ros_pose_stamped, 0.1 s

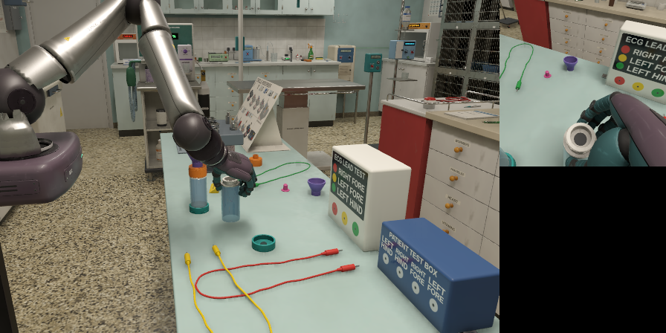R 500 80 118, -6 50 -86, 99 12 0, 41, tips 15 17 124, 21 73 125, 4 74 125, -12 67 122, -28 69 109. Base. Camera 346 -882 486, 20 93 -31, 98 -21 0
pose: {position: {x: 0.4996, y: 0.0797, z: 0.1179}, orientation: {x: -0.640, y: -0.722, z: -0.174, w: 0.196}}
gripper: {position: 0.0410}
thumb: {thumb_x: 0.0152, thumb_y: 0.0174, thumb_z: 0.1241}
index: {index_x: 0.0214, index_y: 0.0728, index_z: 0.1253}
middle: {middle_x: 0.0038, middle_y: 0.0739, middle_z: 0.1254}
ring: {ring_x: -0.0124, ring_y: 0.0666, ring_z: 0.1218}
little: {little_x: -0.0276, little_y: 0.0691, little_z: 0.1092}
base: {forward: 0.0000, left: 0.0000, turn_left: 0.000}

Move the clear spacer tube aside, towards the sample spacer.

pose: {position: {x: 0.4880, y: 0.0797, z: 0.1000}, orientation: {x: -0.639, y: -0.723, z: -0.173, w: 0.197}}
gripper: {position: 0.0260}
thumb: {thumb_x: 0.0160, thumb_y: 0.0278, thumb_z: 0.1225}
index: {index_x: 0.0211, index_y: 0.0663, index_z: 0.1243}
middle: {middle_x: 0.0040, middle_y: 0.0693, middle_z: 0.1244}
ring: {ring_x: -0.0124, ring_y: 0.0668, ring_z: 0.1219}
little: {little_x: -0.0275, little_y: 0.0690, little_z: 0.1092}
base: {forward: -0.0001, left: 0.0001, turn_left: 0.000}
